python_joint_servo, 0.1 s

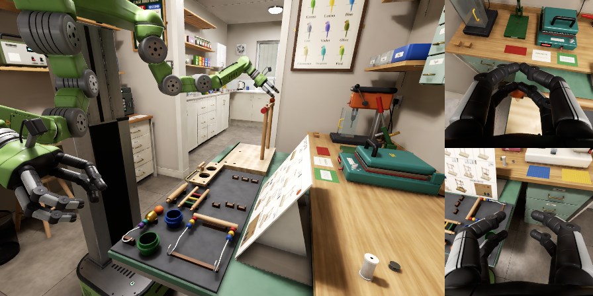R joints 54 -32 67 76 87 -109 61, 469 -401 245, 77 28 -57, 34 -94 0, 39, tips 18 -28 147, 18 27 146, -18 28 146, -18 -27 146. L joints 58 25 56 36 60 -93 79, 547 694 381, 75 20 -64, 25 -97 -1, 0, tips 19 7 146, 18 -6 146, -18 -8 146, -18 5 145. Torso joints 731. Base. Camera 833 -573 462, -42 85 -33, 89 45 3
right.servo_j([0.943, -0.560, 1.175, 1.325, 1.518, -1.906, 1.070])
right.gripper.move(0.039)
right.move_thumb(0.018, -0.028, 0.147)
right.move_index(0.018, 0.027, 0.146)
right.move_middle(-0.018, 0.028, 0.146)
right.move_ring(-0.018, -0.027, 0.146)
left.servo_j([1.012, 0.441, 0.979, 0.626, 1.056, -1.627, 1.377])
left.gripper.move(0.000)
left.move_thumb(0.019, 0.007, 0.146)
left.move_index(0.018, -0.006, 0.146)
left.move_middle(-0.018, -0.008, 0.146)
left.move_ring(-0.018, 0.005, 0.145)
torso.move(0.731)
base.move(0.000, 0.000, 0.000)

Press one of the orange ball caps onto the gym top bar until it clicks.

right.servo_j([0.939, -0.562, 1.177, 1.328, 1.515, -1.905, 1.074])
right.move_index(0.018, 0.028, 0.146)
right.move_ring(-0.018, -0.028, 0.146)
left.servo_j([1.022, 0.437, 0.992, 0.605, 1.080, -1.676, 1.398])
left.gripper.move(0.026)
left.move_thumb(0.019, 0.026, 0.147)
left.move_index(0.018, -0.026, 0.147)
left.move_middle(-0.018, -0.026, 0.147)
left.move_ring(-0.018, 0.026, 0.147)
